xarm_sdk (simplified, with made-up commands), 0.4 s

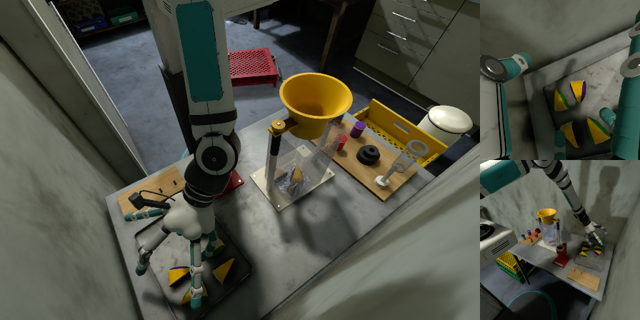R 629 -399 177, 15 -62 -77, -16 75 -64, 120, tips 0 -68 147, 113 -37 129, 40 55 147, -40 55 147, -113 -37 129. Camera 817 -334 673, -50 30 -81, 54 84 -3
arm.set_servo_cartesian([629.2, -399.0, 176.7, -140.1, 0.4, -167.4])
arm.set_gripper_position(646)
arm.move_thumb(0.0, -68.0, 146.9)
arm.move_index(112.8, -36.8, 129.2)
arm.move_middle(40.2, 55.1, 146.7)
arm.move_ring(-40.1, 55.0, 146.6)
arm.move_little(-112.7, -36.6, 129.0)

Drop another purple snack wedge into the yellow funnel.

arm.set_servo_cartesian([634.4, -442.9, 112.1, -138.2, 0.0, -170.0])
arm.set_gripper_position(648)
arm.move_thumb(0.0, -67.4, 146.9)
arm.move_index(112.7, -36.9, 129.2)
arm.move_middle(39.9, 54.5, 146.8)
arm.move_ring(-39.8, 54.4, 146.5)
arm.move_little(-112.9, -36.6, 128.8)
